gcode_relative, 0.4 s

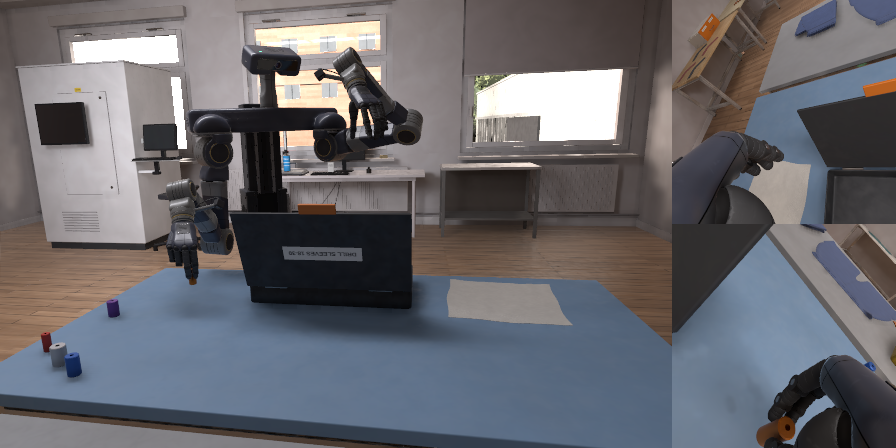R 375 -342 94, 1 -1 -100, 99 -16 1, 12, tips 15 32 124, 24 59 125, 7 60 125, -9 40 59, -21 40 53. L 466 135 444, 0 0 -100, -100 0 0, 96, tips 15 12 123, 21 -106 124, 4 -106 125, -13 -107 122, -28 -104 102. Base. Camera 1601 -458 470, -89 40 -21, 41 91 -3

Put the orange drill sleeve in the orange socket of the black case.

T1 G91 G1 X-7.3 Y41.8 Z6.3 A0.4 B0.1 C14.5 S0.0
T1 M100 (ring) 0.1 0.9 -1.4
T1 M100 (little) -0.4 1.0 -1.7
